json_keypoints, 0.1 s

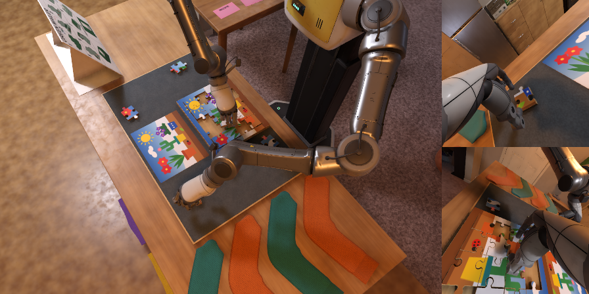R 474 50 896, -3 2 -100, 27 96 1, 26, tips 15 21 123, 17 78 124, 7 48 68, -11 47 60. L 747 241 882, 0 -1 -100, -98 18 -1, 30, tips 14 -19 122, 16 -83 124, 7 -47 80, -11 -44 71. Base. Camera 883 606 1896, -27 -41 -87, -83 56 0
{"right": {"points": [477.1, 47.7, 1016.2, 467.4, 28.2, 896.0, 479.9, 72.2, 896.5], "thumb": [14.8, 21.5, 122.8], "index": [16.8, 78.3, 123.8], "middle": [6.9, 48.4, 68.0], "ring": [-10.6, 46.7, 60.1]}, "left": {"points": [746.3, 242.0, 1002.3, 722.1, 245.8, 882.1, 771.6, 236.8, 882.4], "thumb": [14.4, -18.7, 122.4], "index": [16.4, -82.9, 123.6], "middle": [7.0, -47.4, 80.4], "ring": [-11.0, -43.8, 71.2]}, "base": [0.0, 0.0, 0.000]}

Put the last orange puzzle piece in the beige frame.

{"right": {"points": [444.0, 86.5, 1016.4, 438.5, 72.8, 896.4, 441.7, 103.5, 896.7], "thumb": [15.9, 34.4, 120.3], "index": [18.9, 65.8, 119.8], "middle": [6.8, 48.4, 67.9], "ring": [-10.6, 46.5, 60.7]}, "left": {"points": [748.1, 245.0, 993.9, 724.5, 249.2, 873.6, 774.1, 240.0, 874.1], "thumb": [14.6, -18.6, 122.5], "index": [16.3, -82.3, 124.0], "middle": [7.0, -47.0, 80.0], "ring": [-11.0, -43.8, 71.3]}}
